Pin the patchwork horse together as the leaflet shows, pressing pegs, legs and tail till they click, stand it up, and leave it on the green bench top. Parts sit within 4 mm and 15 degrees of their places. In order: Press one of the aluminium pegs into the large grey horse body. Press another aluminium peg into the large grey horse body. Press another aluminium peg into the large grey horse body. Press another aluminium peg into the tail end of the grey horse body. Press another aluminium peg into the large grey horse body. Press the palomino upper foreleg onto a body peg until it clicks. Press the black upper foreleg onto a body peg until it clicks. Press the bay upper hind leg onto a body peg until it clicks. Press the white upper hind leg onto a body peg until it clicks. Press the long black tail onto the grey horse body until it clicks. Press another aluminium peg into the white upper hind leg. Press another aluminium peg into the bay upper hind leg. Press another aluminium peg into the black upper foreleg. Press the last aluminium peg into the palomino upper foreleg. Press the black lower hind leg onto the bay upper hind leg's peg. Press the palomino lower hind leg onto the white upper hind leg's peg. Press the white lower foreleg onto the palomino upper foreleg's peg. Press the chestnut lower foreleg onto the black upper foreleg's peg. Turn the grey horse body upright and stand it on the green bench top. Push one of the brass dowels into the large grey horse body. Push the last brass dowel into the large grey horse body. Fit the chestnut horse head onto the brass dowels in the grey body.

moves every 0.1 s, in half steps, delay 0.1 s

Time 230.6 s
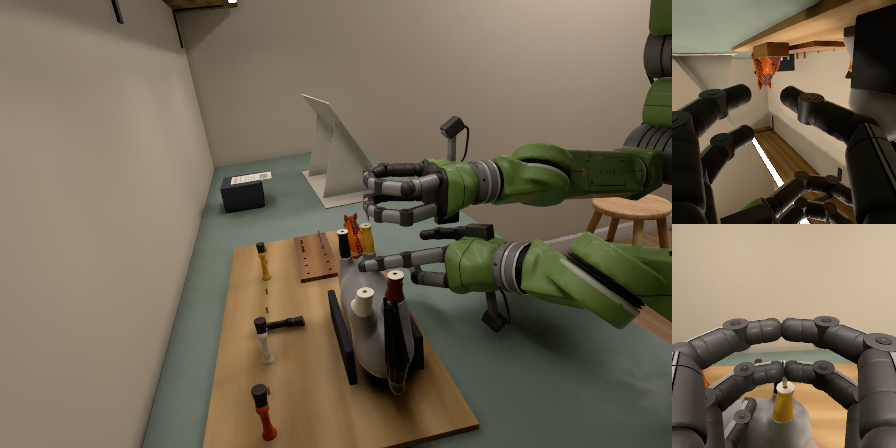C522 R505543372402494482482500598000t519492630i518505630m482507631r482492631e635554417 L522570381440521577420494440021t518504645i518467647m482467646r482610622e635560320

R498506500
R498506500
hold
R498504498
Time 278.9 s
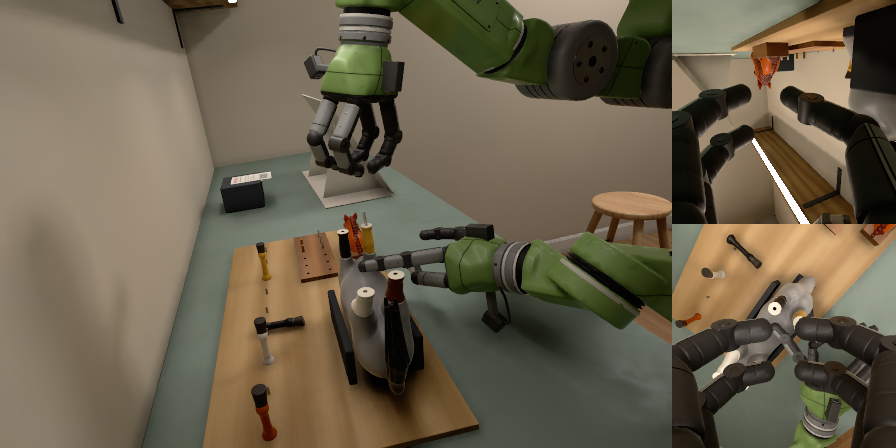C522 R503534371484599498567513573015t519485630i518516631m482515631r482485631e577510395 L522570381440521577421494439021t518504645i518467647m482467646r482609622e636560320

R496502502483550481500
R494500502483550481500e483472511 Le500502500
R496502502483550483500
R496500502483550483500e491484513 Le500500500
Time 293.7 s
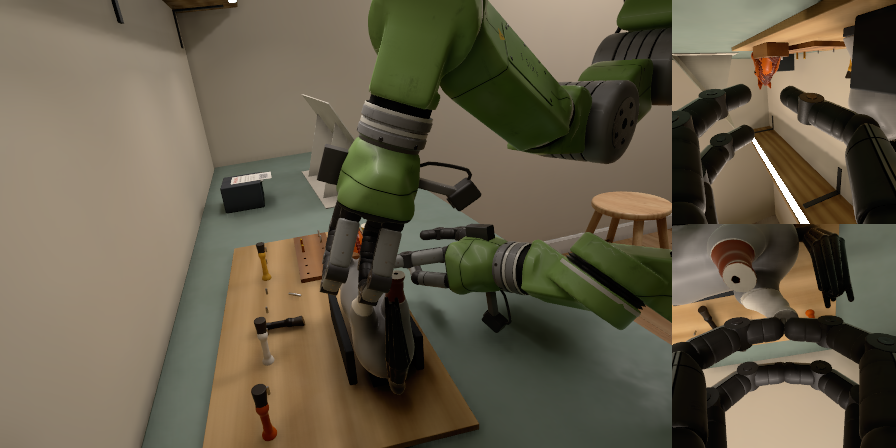C522 R498553334464593500500500400000t519493630i518508630m482505629r482495629e575527376 L522570381440521577421494440021t518504645i518467647m482467646r482609623e635560320

R500520502
hold
hold
R500514502t500511493i500482489m500484490r500516490
R500508502t500500501i500499500m500499500r500501500
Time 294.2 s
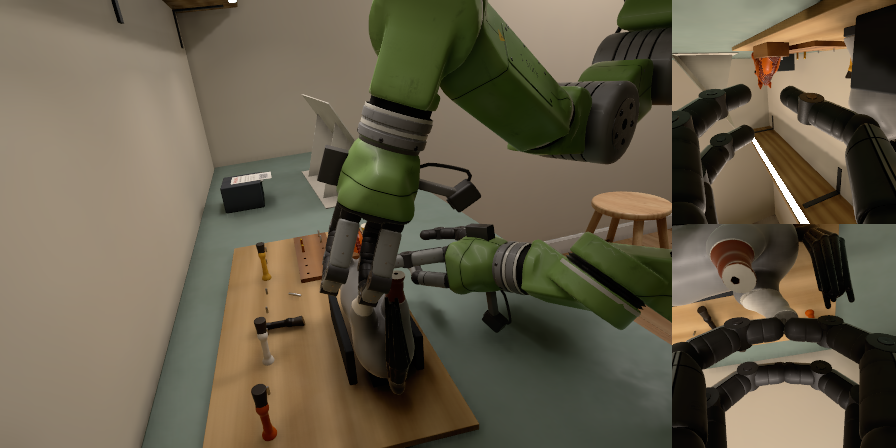C522 R498553334464593499500499400000t519493630i518508630m482505629r482495629e575527376 L522570381440521577420494440021t518504645i518467647m482467646r482609622e635560320

R498504500t500499500i500500501m500501500r500499500
R498500500t500498500i500501500
R500498500t500497499i500502500m500501499r500499499
R500494500t500497499i500503499m500502499r500498499
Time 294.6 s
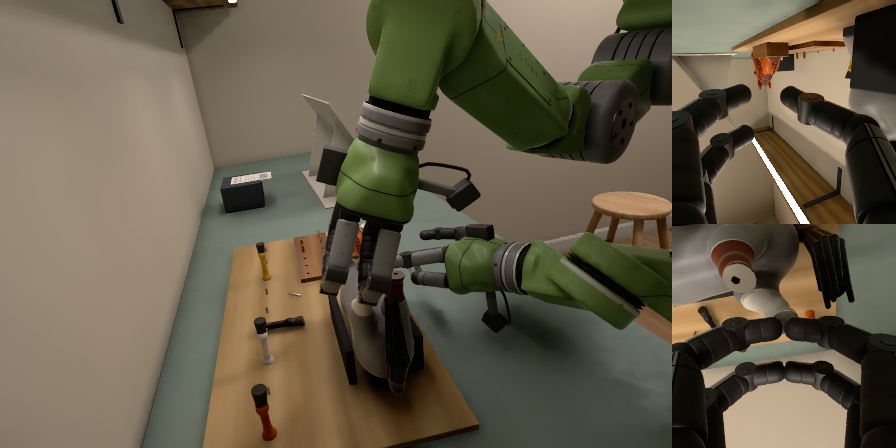C522 R498553334465594500500500400001t519491630i518509631m482507630r482493630e575527376 L522570381440521577421494440021t518504645i518467647m482467646r482609622e635560320

R498480500t500493500i500507500m500507500r500493500
R498464504t500495501m500507501r500493501
R497456514500502500500i500504500m500506501r500494501
R496456528500508500500t499499501m500504501
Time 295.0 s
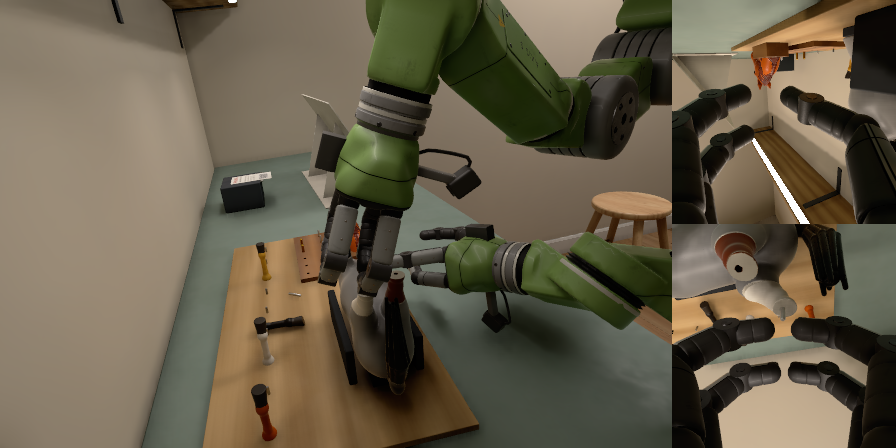C522 R498549334464593500500500400013t519485630i518514631m482512629r482488630e574525376 L522570381440521577421494440021t518504645i518467647m482467646r482609622e636560320

R489476557500516500500
R485498585500524500500
R482508601500530500500e503506542 Le502500500
R482510603500530500500
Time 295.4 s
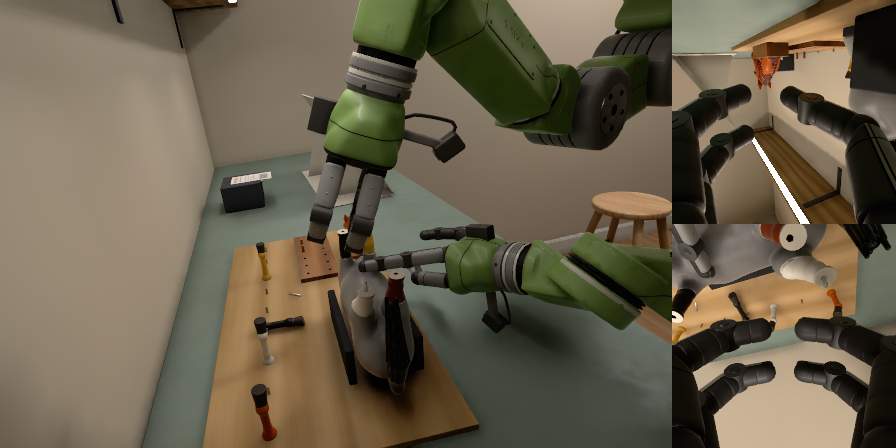C522 R496543345464593503489500401015t518484631i518515630m482515630r482485630e574524380 L522570381440521577421494440021t518504645i518467647m482467646r482609623e635560320

R482512601502530500500r500499500
R482512599502530500500
R480510599502530498500
R482512601500530498500
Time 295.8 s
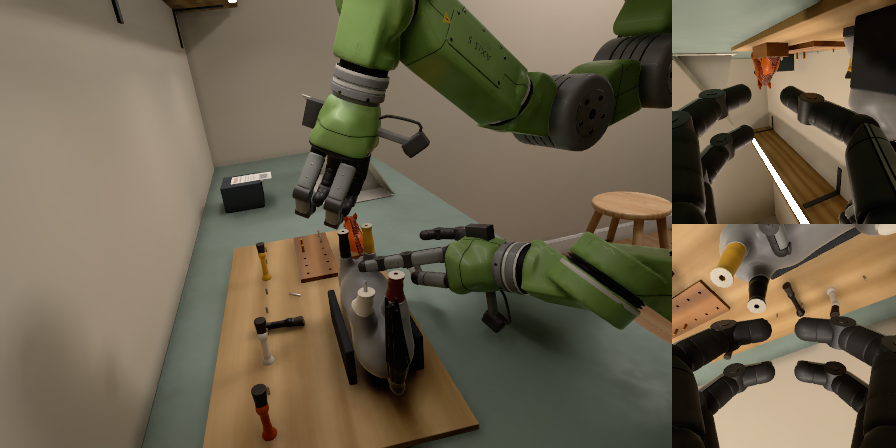C522 R492545368466593511468500405015t518484631i518515630m482515630r482485630e574526389 L522570381440521577421494439021t518504645i518467647m482467646r482609622e636560320

R482512601500530500500
R482512601502528500500
R482510599502528500500
R482510599500530500500
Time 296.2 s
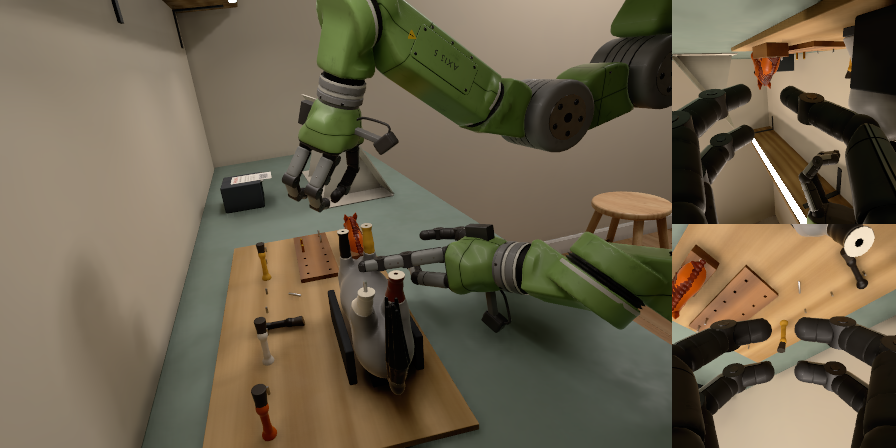C522 R489548390469593518448500415015t518484631i518515630m482515630r482484630e572527397 L522570381440521577421494439021t518504645i518467647m482467646r482609622e636560320

R482510599500530500500
R480510599502530500500
R480512599502530500500
R482512599502528500500
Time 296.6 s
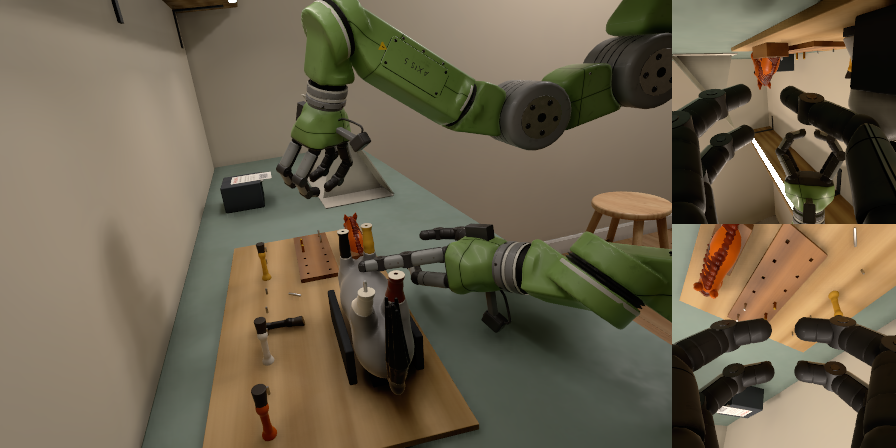C522 R485550411474594525430500428015t518484631i518515630m482515630r482484630e568527404 L522570381440521577421494439021t518504645i518467647m482467646r482609622e636560320

R485516593500526500500
R485524583500524500500
R489542565502520502500
R491560543502514502500
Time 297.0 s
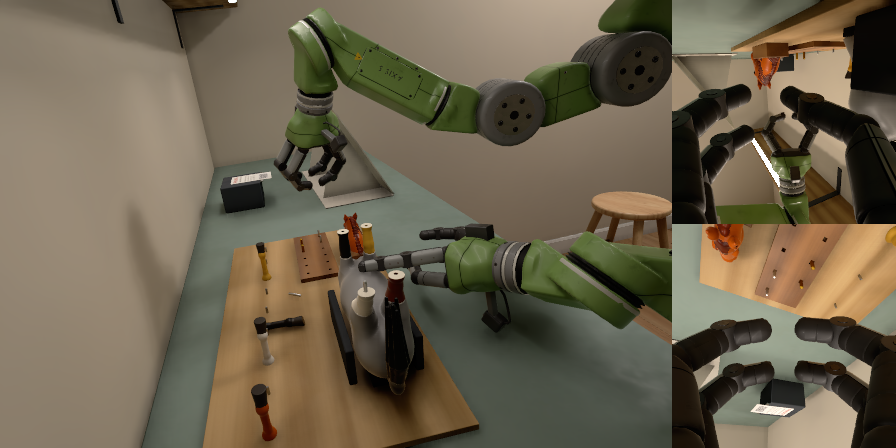C522 R482554432480594529417500444015t518484631i518515630m482515630r482484630e564527412 L522570381440521577421494439021t518504645i518467647m482467646r482609622e636560320

R494580522
R497590508
R500586500
R500570498
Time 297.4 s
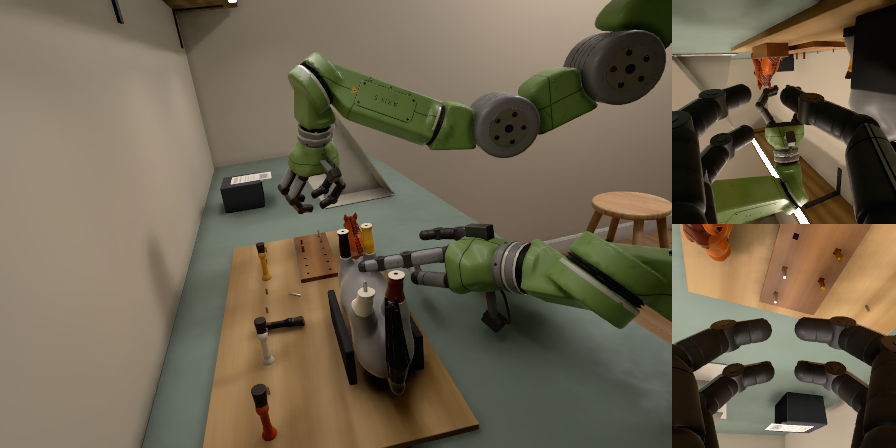C522 R480570438482593531414500449015t518484631i518515630m482515630r482484630e565533414 L522570381440521577421494439021t518504645i518467647m482467646r482609622e636560320

R500550498
R502536498500500500500
R500522498
R500512498
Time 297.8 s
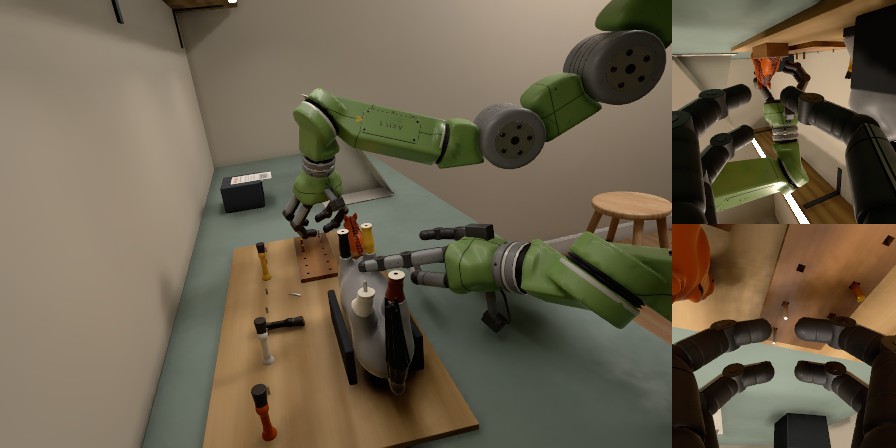C522 R480581438482593531414500449015t518484631i518515630m482515630r482484630e567537414 L522570381440521577421494439021t518504645i518467647m482467646r482609622e636560320

hold
R500502500
hold
hold
R500500498
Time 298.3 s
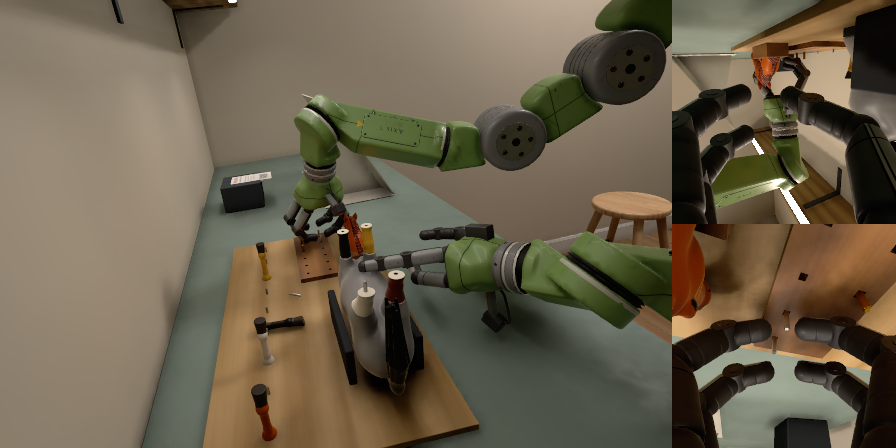C522 R480583438482593531414500449015t518484631i518515630m482515630r482484630e567538414 L522570381440521577421494439021t518504645i518467647m482467646r482610622e636560320

hold
R500500496
hold
hold
R500500498
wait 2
Rt500505499i500496500m500496500r500505500
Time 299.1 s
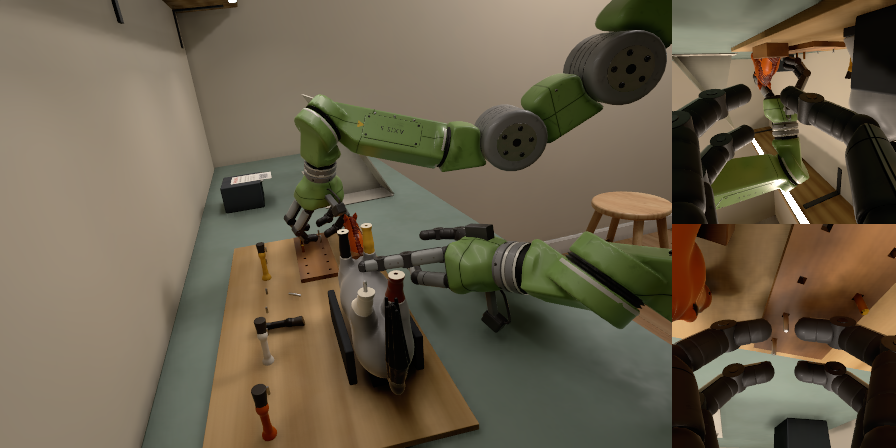C522 R481583438482593531414500449015t518484631i518515630m482515630r482484630e567538414 L522570381440521577421494439021t518504645i518467647m482467646r482610622e636560320

R498500498
R496500498t500505500i500496500m500495500
Rt500503500i500495500m500495500r500505500
Rt500503500m500495500r500505500
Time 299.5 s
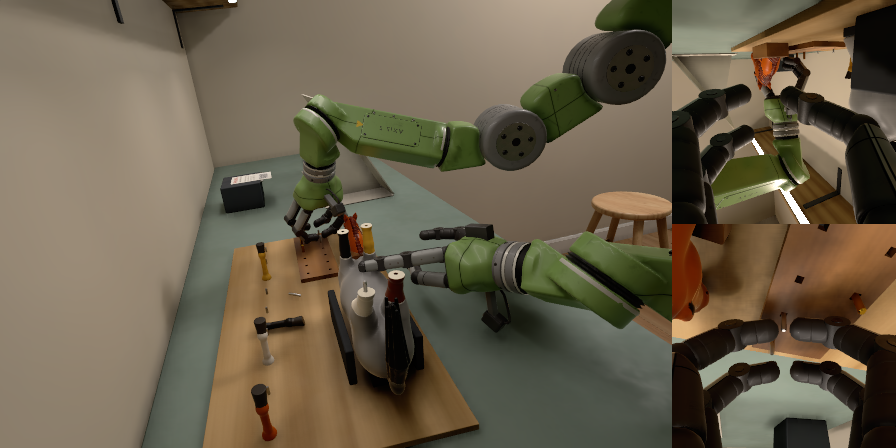C522 R480583438482593531414500449006t518490630i518512630m482511630r482489630e567538414 L522570381440521577421494439021t518504645i518467647m482467646r482610622e636560320

Rt500503500i500495500m500495500
Rt500503500i500495500m500495500r500505500
Rt500500499i500497499m500498499r500502499
Rt500504496i500492494m500494495r500507495
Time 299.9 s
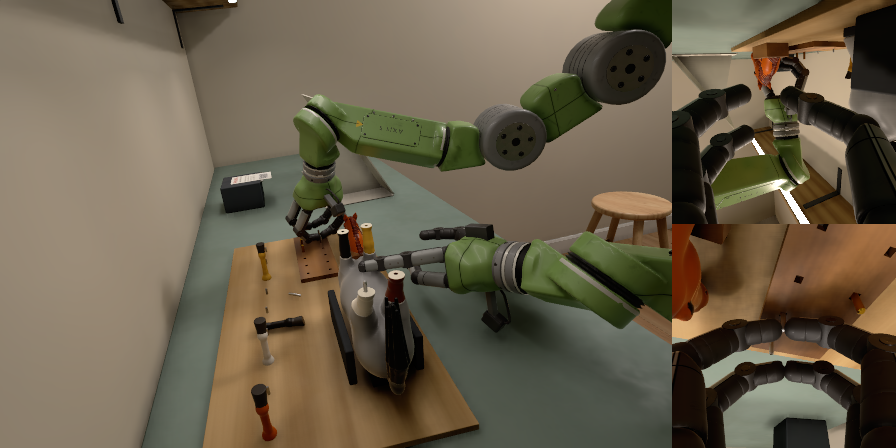C522 R480583438482593531414500449001t518492631i518508631m482507631r482493631e567537414 L522570381440521577421494439021t518504645i518467647m482467646r482610622e636560320

Rt500507494i500488491m500489491r500512491 Lr500497503
Rt500508494i500488491m500488491
Rt500508495i500487492r500513492
R500496500m500488493 Lr500498502
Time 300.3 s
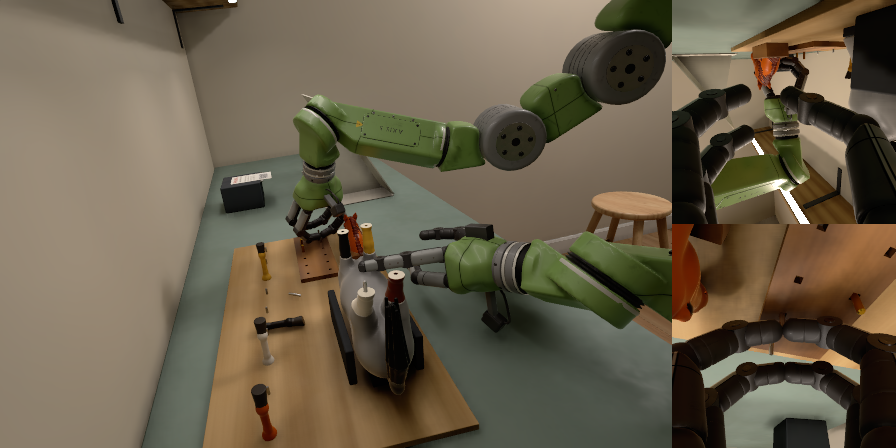C522 R480583438482593531414500449000t518492629i518507629m482506629r482494629e567537414 L522570381440521577421494439021t518504645i518467647m482467646r482609622e636560320

R500488500
R500480500r500512493
R500476498
R500474498
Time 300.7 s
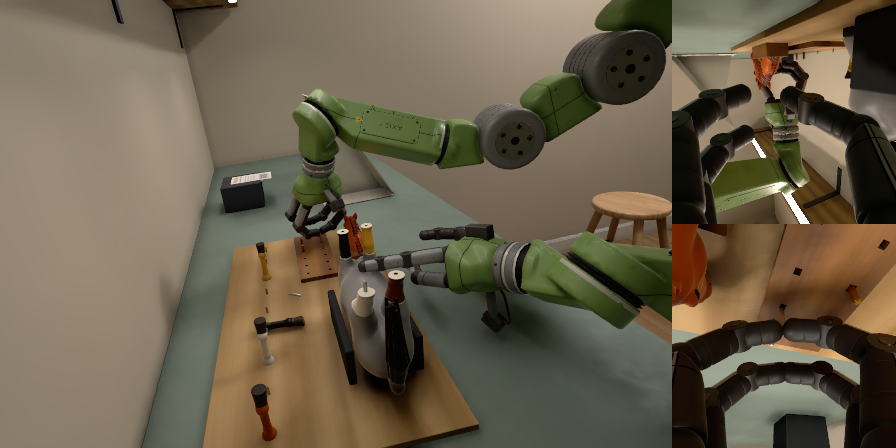C522 R480580438482593531414500449000t518492629i518507630m482506629r482495629e567537414 L522570381440521577421494439021t518504645i518467647m482467646r482609622e636560320

R500476498
R498484500
hold
hold
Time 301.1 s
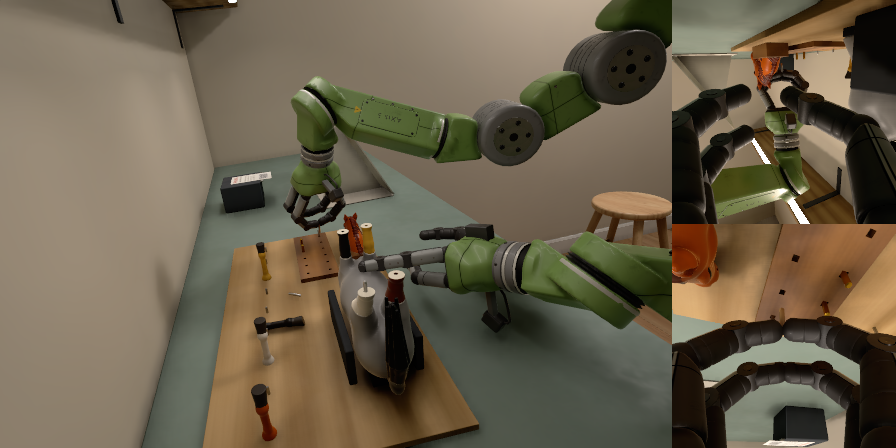C522 R480576438482593531414500449000t518492629i518507630m482506629r482495629e566536414 L522570381440521577421494439021t518504645i518467647m482467646r482609622e636560320

hold
hold
R500482498
R500462498
R500440498
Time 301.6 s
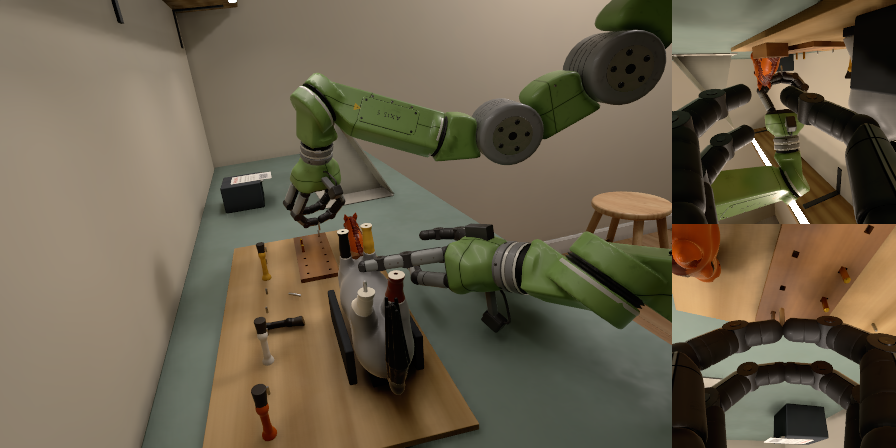C522 R480573438482593531414500449000t518492629i518507630m482506629r482495629e566535414 L522570381440521577421494439021t518504645i518467647m482467646r482609622e636560320

R500426498e488464499 Le500500500
R503418488
R506422474500496500500
R512436455500492500500
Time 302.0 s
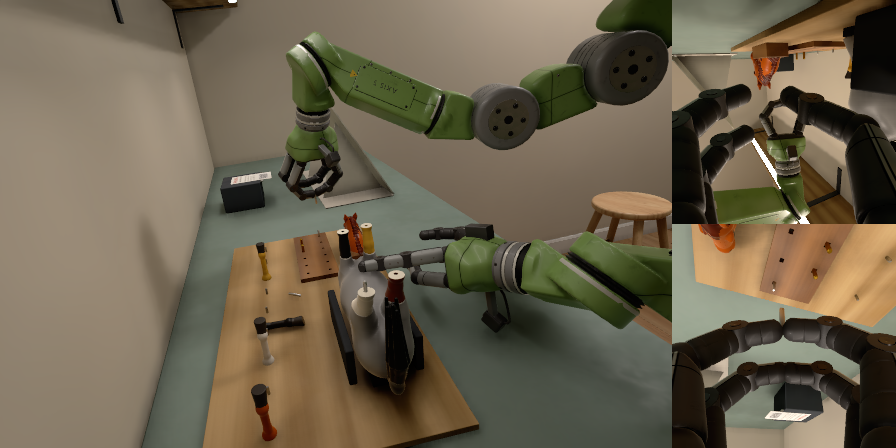C522 R481558436481593531414500449000t518492629i518507630m482506629r482495629e564529414 L522570381440521577421494439021t518504645i518467647m482467646r482609622e636560320

R517456435500490498500
R523472418500488498500
R526482406500486498500
R526486400500486500500
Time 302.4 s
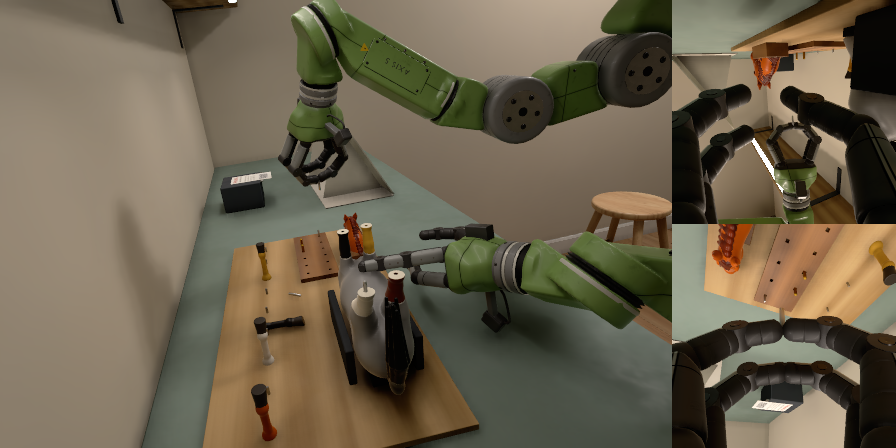C522 R485549421479593529419500442000t518492629i518507630m482506629r482495629e565525408 L522570381440521577421494439021t518504645i518467647m482467646r482609622e636560320

R526486398500484500500
R526486400500484498500
R526486402500484498500
R526488402500486498500
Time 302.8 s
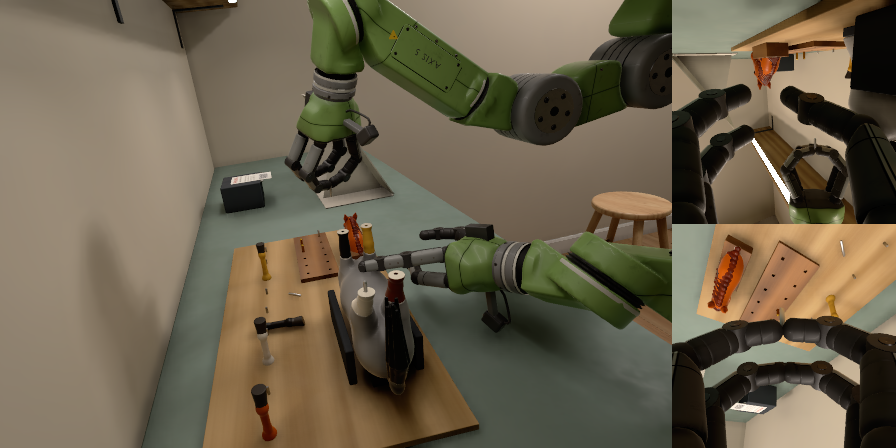C522 R490545400475593527426500433000t518492629i518507630m482506629r482495629e570525400 L522570381440521577421494439021t518504645i518467647m482467646r482609622e636560320

R526488402500486500500e521478464 Le500500502
R526488402498484500500e519478465
R528486402498484500500e517480463 Le498500500
R526486402500484500500e515476463 Le498502500
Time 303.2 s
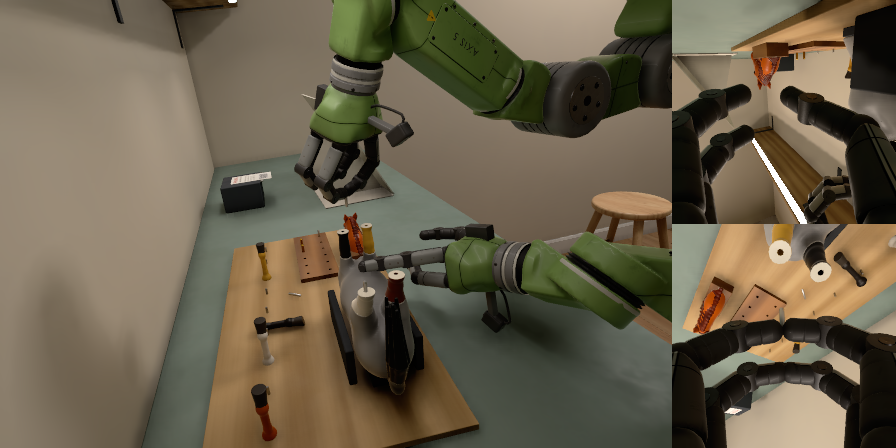C522 R496542378473593524434500424000t518492629i518507630m482506629r482495629e574522391 L522570381440521577421494439021t518504645i518467647m482467646r482609622e636560320

R526488402500484498500e511478461
R526486402498484498500e505480460
R526486402498484500500e505484458
R525494408498486500500e505490460
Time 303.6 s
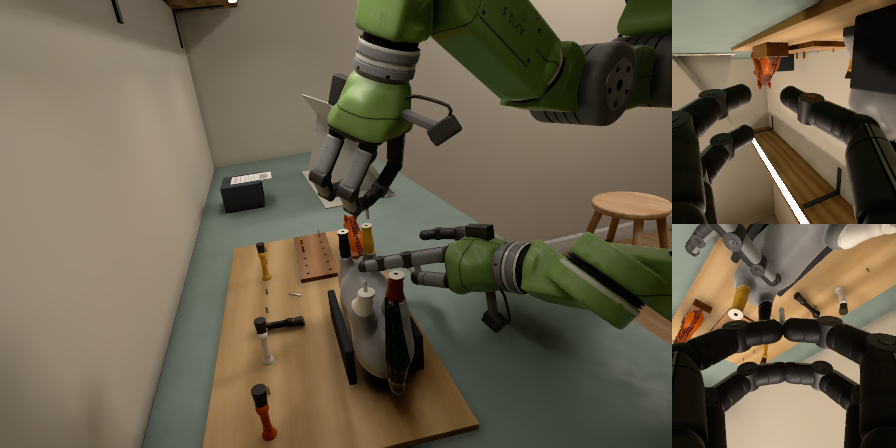C522 R502539357471593521444501417000t518492629i518507630m482506629r482495629e577517383 L522570381440521577421494439021t518504645i518467647m482467646r482609622e636560320

R522504420498488500500e507494464
R512522449500492500500
R504538480500496500500
R500538496498498500500
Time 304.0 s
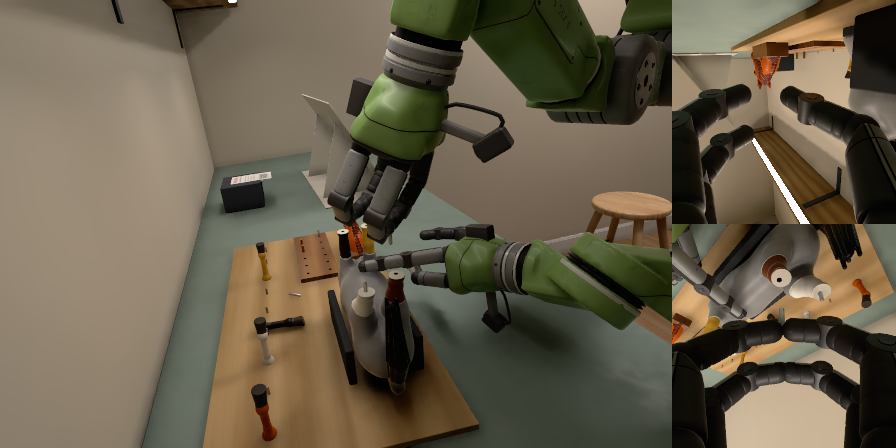C522 R506542342469593519450501413000t518492629i518507630m482506629r482495629e578516375 L522570381440521577421494440021t518504645i518467647m482467646r482609623e635560320

R500526502
R498516502
R498510502
hold
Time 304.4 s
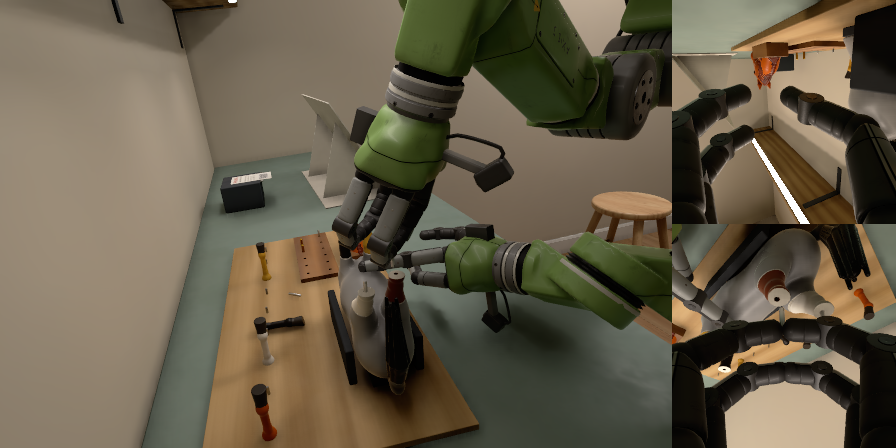C522 R506547342469593518450500413000t518492629i518507630m482506629r482495629e579520376 L522570381440521577421494439021t518504645i518467647m482467646r482609623e636560320

hold
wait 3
R498502504t501508497
hold
hold
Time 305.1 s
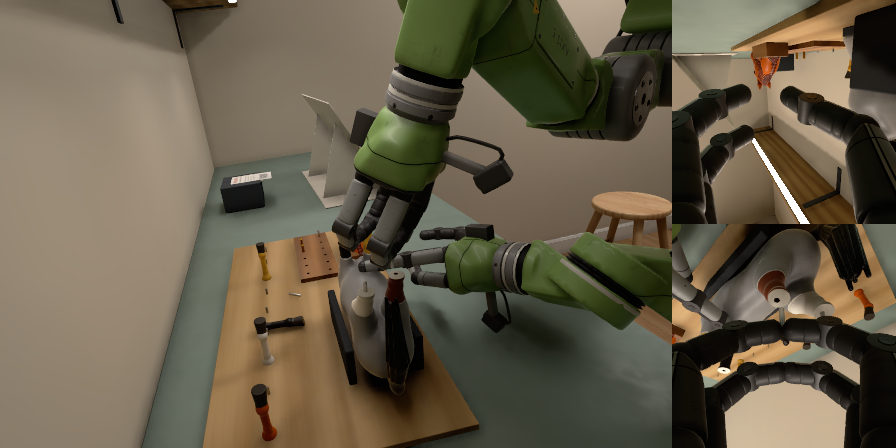C522 R506547342469593518450500413000t518492629i518507630m482506629r482495629e579521376 L522570381440521577421494439021t518504645i518467647m482467646r482609623e636560320

hold
R502504502
R504506504
R504508504
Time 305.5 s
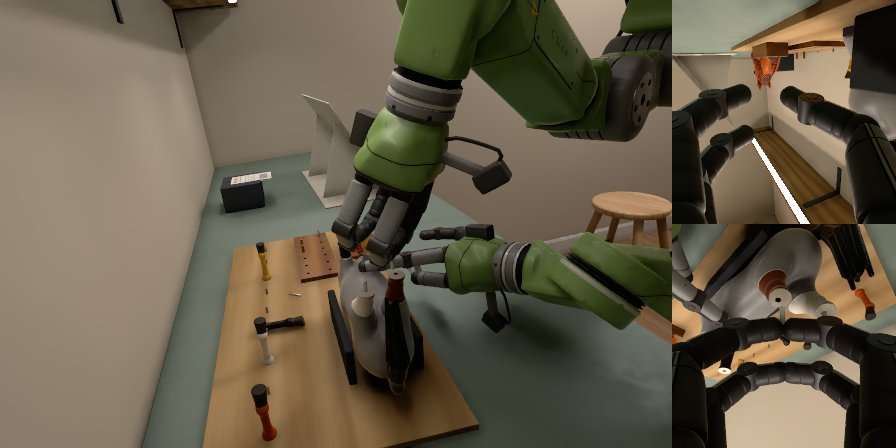C522 R506548342469593518450500413000t519492630i518507630m482506629r482495629e579521376 L522570381440521577421494439021t518504645i518467647m482467646r482609623e636560320

R500506502
R498506500
R498506500
R500506502
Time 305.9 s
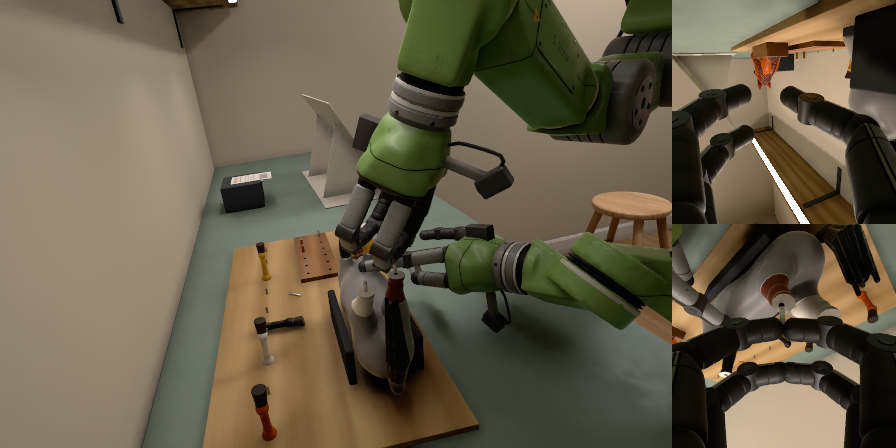C522 R507549343469593518450500413000t519492630i518507630m482506629r482495629e580522377 L522570381440521577421494439021t518504645i518467647m482467646r482609623e636560320

R500506502
R500506502
R500506500t499508494
hold
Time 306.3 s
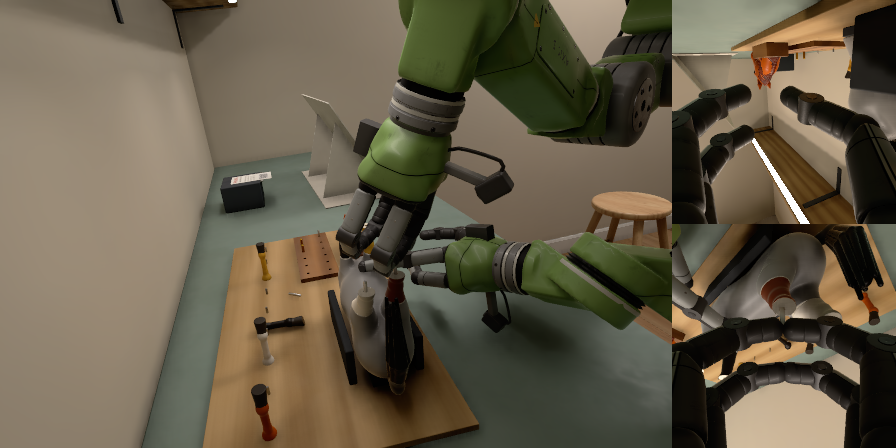C522 R507550343469593518450500413000t519492630i518507630m482506629r482495629e580523377 L522570381440521577421494439021t518504645i518467647m482467646r482609623e635560320

hold
R498502502
hold
Rt501510494i500483489m500485491r500515490
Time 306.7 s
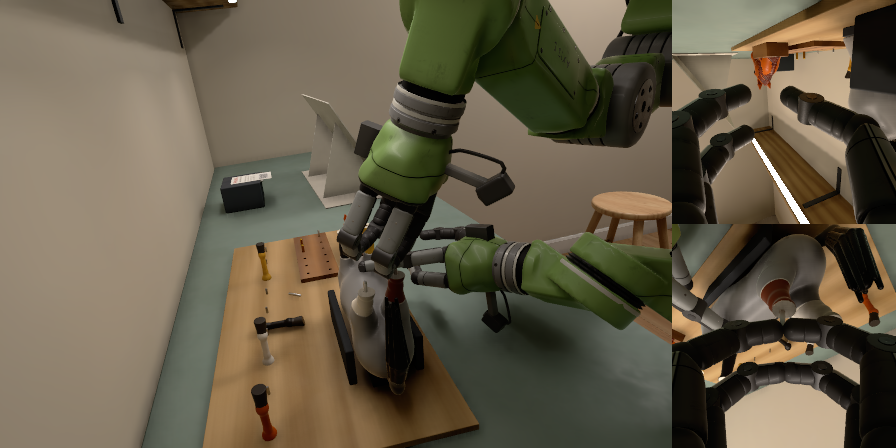C522 R507550343469593518450500413000t518493630i518507630m482506629r482495629e580523377 L522570381440521577421494440021t518504645i518467647m482467646r482609623e635560320

R498504500t501516488i500475480m500477482r500523481
R500506500t501519485i500472475m500473477r500527476
R500508500t500520484i500470474m500472476r500528475
R500510500r500528476
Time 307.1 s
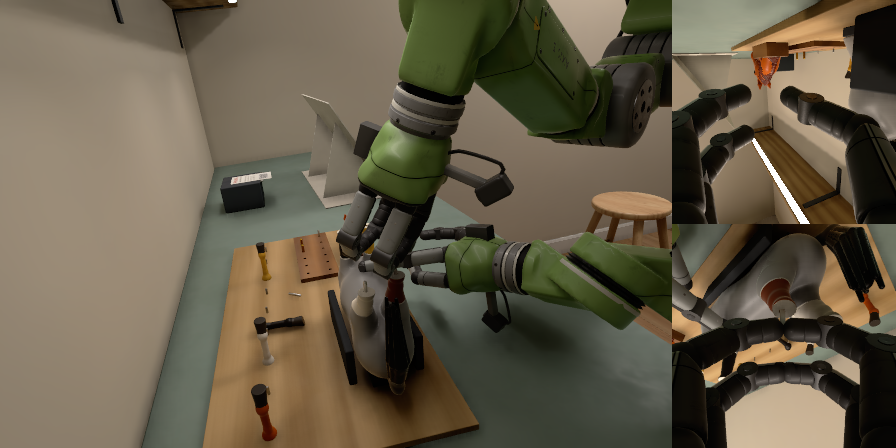C522 R507550343469593518450500413000t519493630i518507630m482505629r482495629e580523377 L522570381440521577421494440021t518504645i518467647m482467646r482609622e635560320

R500510500
R500512502
R498514502
R498518502
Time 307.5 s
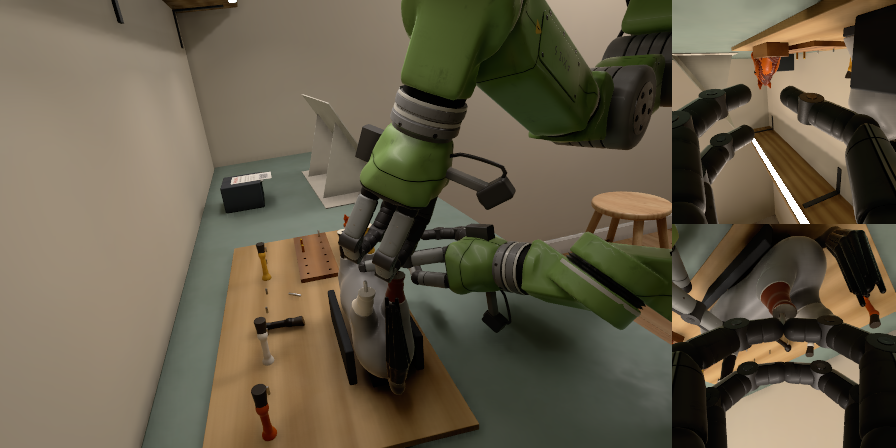C522 R507551343468593517450500413000t519493630i518508630m482505629r482495629e580524377 L522570381440521577421494440021t518504645i518467647m482467646r482609622e635560320

R498520504
R498518504
R498520504
R498522504
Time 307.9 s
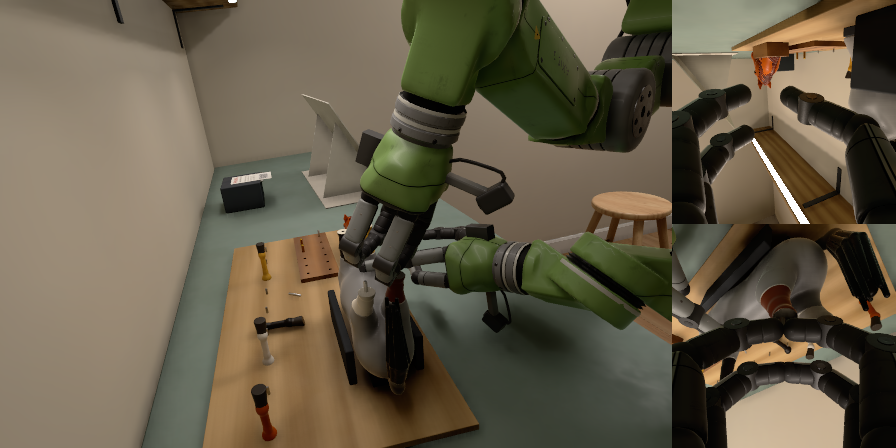C522 R507552343468593517451499413000t519493630i518508630m482505629r482495629e580525377 L522570381440521577421494440021t518504645i518467647m482467646r482609622e635560320

hold
hold
R498516502t500511493i500482489m500484489r500516489
R498508500t500500501i500499500m500499500r500501500
R498504500t500499500i500500501m500501500r500499500
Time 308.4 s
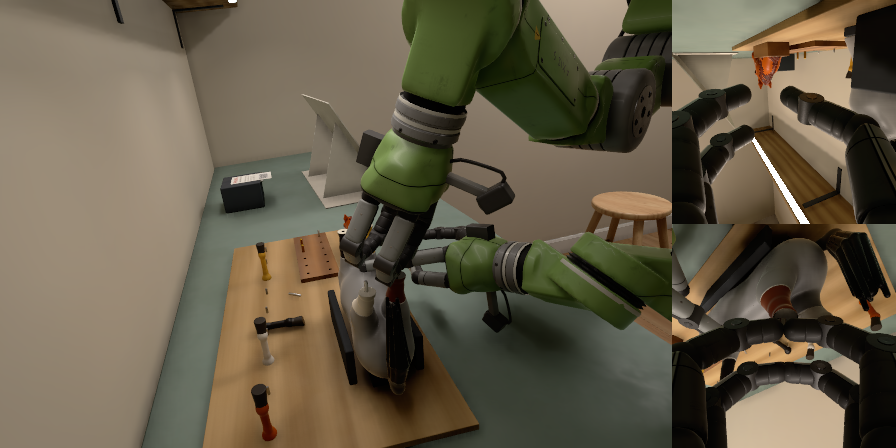C522 R507552343469593517450499413000t519493630i518508630m482505629r482495629e580525377 L522570381440521577420494440021t518504645i518467647m482467646r482609622e635560320

R498502500t500498500i500501500r500499500
R498498502t500498499i500502499m500501499r500499499
R498494502t500497499i500503499m500502499r500498499
R498480502t500493500i500507500m500508500r500492500
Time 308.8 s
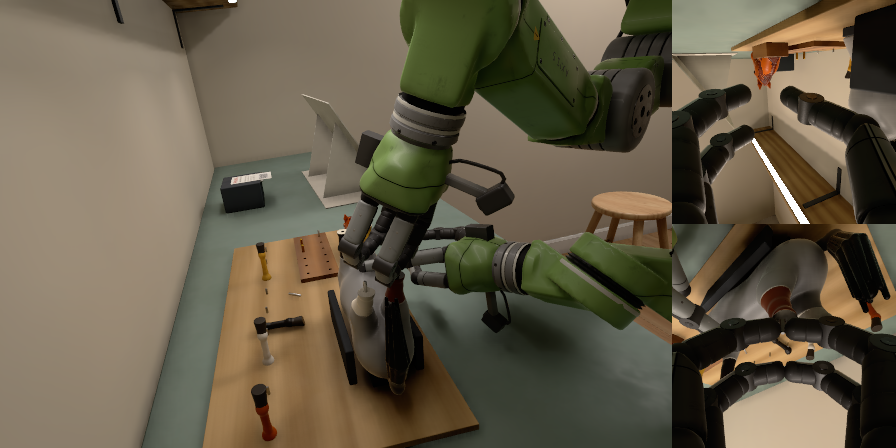C522 R507552343469593518450500413002t519490630i518509630m482507630r482493630e580524377 L522570381440521577421494439021t518504645i518467647m482467646r482609622e636560320

R498462502t500494501
R495454516t500497501m500506501
R489458533500498500500m500503501
R481480565500496500500
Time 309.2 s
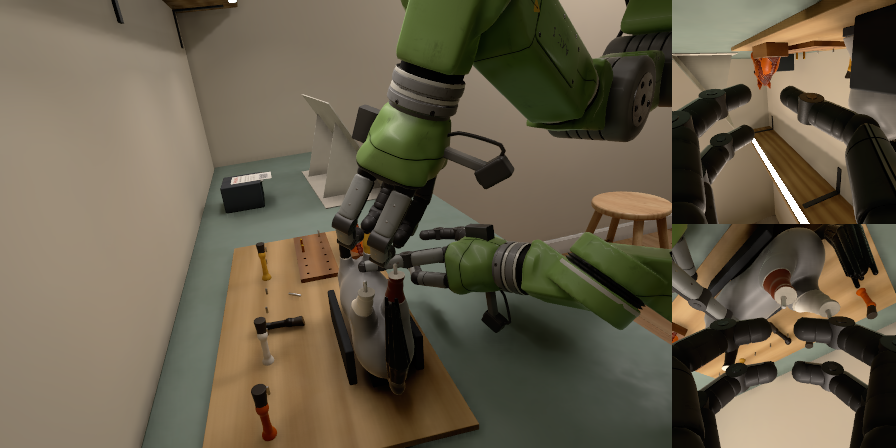C522 R506545344469593518451500413015t519484630i518515630m482514630r482486630e579520377 L522570381440521577421494439021t518504645i518467647m482467646r482609623e636560320

R473500592500496500500
R467510608500496500500
R467512608500494500500
R468512606502494500500
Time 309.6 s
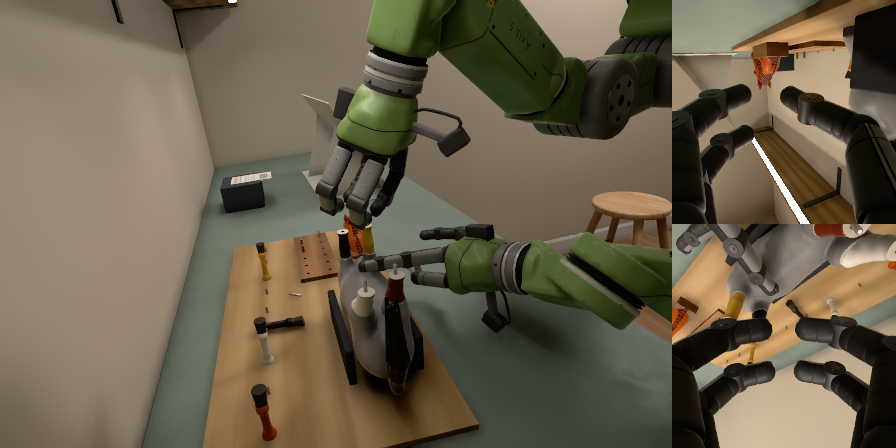C522 R500544364468593516454499411015t519485630i518516630m482515630r482485630e579523389 L522570381440521577421494440021t518504645i518467647m482467646r482609622e636560320

R467512606502496500500
R467514606502496500500e492508546
R467514606500496500500e492506546
R467512606500496500500e489506543
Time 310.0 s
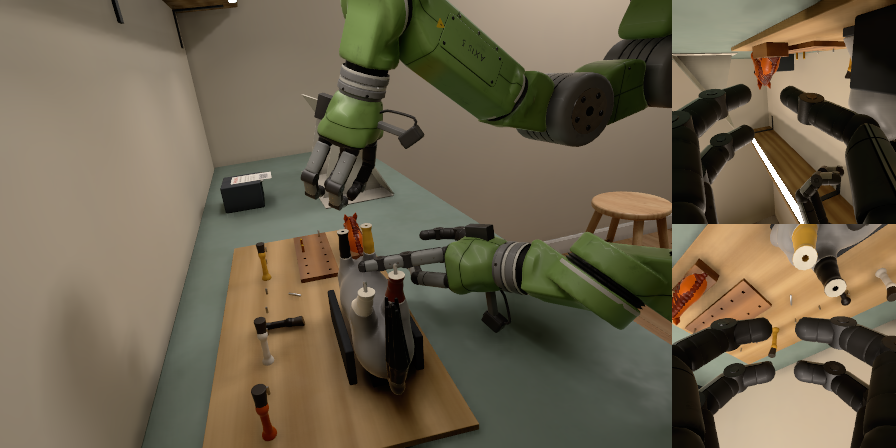C522 R494546384467593515457500410015t519485630i518516630m482515630r482485630e578526396 L522570381440521577421494439021t518504645i518467647m482467646r482609622e636559320

R467512606502494500500e487504543
R468512604502494500500
R468512604502496500500
R468510604500496500500
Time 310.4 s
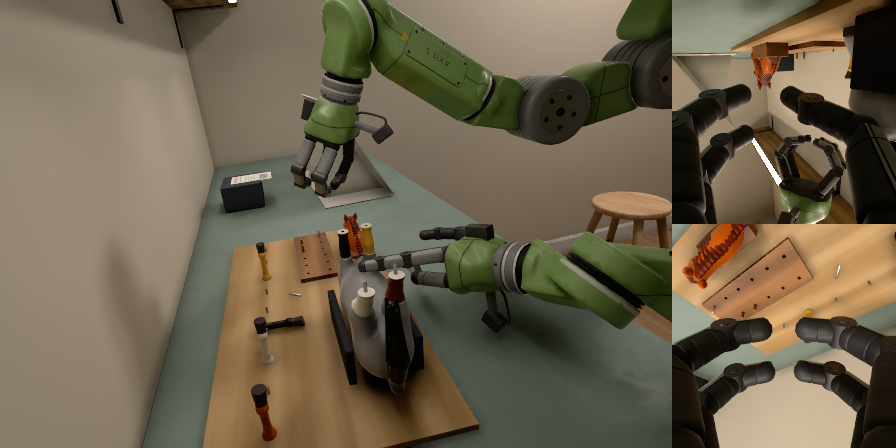C522 R488549407467593514461500408015t519485630i518516630m482515630r482485630e575526406 L522570381440521577421494439021t518504645i518467647m482467646r482609622e636560320

R470512604500494502500
R470516602
R470522594502496500500
R476536576502496500500
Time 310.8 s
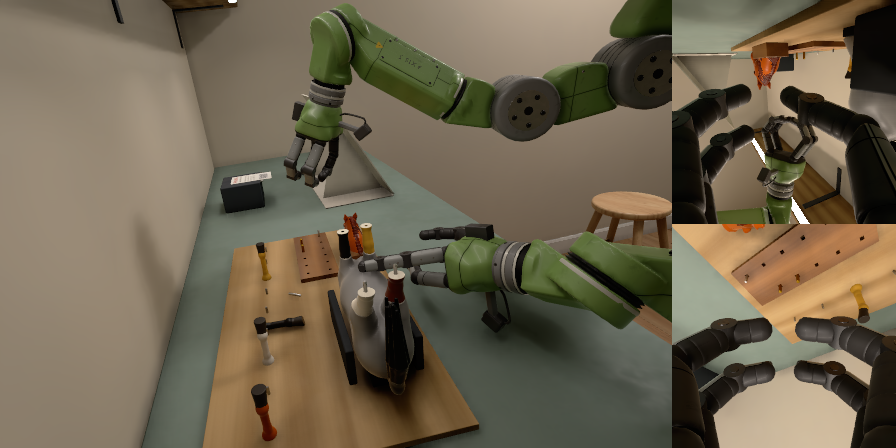C522 R481552430467593512464499407015t519485630i518516630m482515630r482485630e571526415 L522570381440521577421494439021t518504645i518467647m482467646r482609622e636560320

R484556555
R492580529
R495596510
R498590500
